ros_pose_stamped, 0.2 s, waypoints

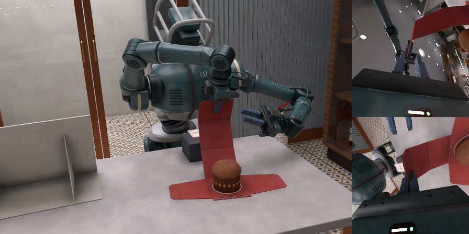R 407 8 221, -47 7 -88, 87 -13 -48, 1. L 404 117 178, 5 -93 37, 87 -15 -48, 26. Base. Camera 1455 -385 571, -92 22 -32, 25 97 -6
right_pose: {position: {x: 0.4069, y: 0.0081, z: 0.2208}, orientation: {x: -0.735, y: -0.632, z: 0.161, w: 0.185}}
right_gripper: {position: 0.0012}
left_pose: {position: {x: 0.4038, y: 0.1170, z: 0.1779}, orientation: {x: 0.263, y: 0.495, z: -0.710, w: 0.426}}
left_gripper: {position: 0.0260}
base: {forward: 0.0000, left: 0.0000, turn_left: 0.000}

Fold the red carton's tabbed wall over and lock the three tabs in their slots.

right_pose: {position: {x: 0.4072, y: 0.0075, z: 0.2207}, orientation: {x: -0.735, y: -0.632, z: 0.162, w: 0.184}}
right_gripper: {position: 0.0000}
left_pose: {position: {x: 0.4055, y: 0.0867, z: 0.1895}, orientation: {x: 0.264, y: 0.496, z: -0.709, w: 0.426}}
base: {forward: -0.0001, left: 0.0000, turn_left: 0.000}
